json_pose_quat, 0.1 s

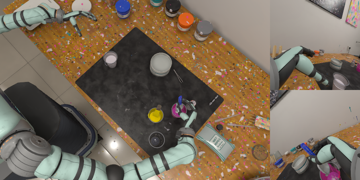R 593 -447 926, 25 94 -24, 97 -25 3, 11, tips 13 28 104, 18 51 105, 3 51 105. L 549 99 936, 10 -89 -45, -96 3 -27, 81, tips 13 10 103, 18 -89 104, 3 -89 105. Camera 305 -476 1808, 21 22 -95, 72 -70 -1
{"right": {"position": [0.593, -0.447, 0.926], "rotation": [0.367, -0.615, -0.490, -0.497], "gripper": 0.011, "thumb": [0.013, 0.028, 0.104], "index": [0.018, 0.051, 0.105], "middle": [0.003, 0.051, 0.105]}, "left": {"position": [0.549, 0.099, 0.936], "rotation": [0.283, 0.540, -0.660, 0.439], "gripper": 0.081, "thumb": [0.013, 0.010, 0.103], "index": [0.018, -0.089, 0.104], "middle": [0.003, -0.089, 0.105]}}

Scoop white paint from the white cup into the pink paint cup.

{"right": {"position": [0.594, -0.441, 0.928], "rotation": [0.345, -0.639, -0.506, -0.465], "gripper": 0.000, "thumb": [0.014, 0.044, 0.098], "index": [0.017, 0.040, 0.102], "middle": [0.003, 0.045, 0.102]}}
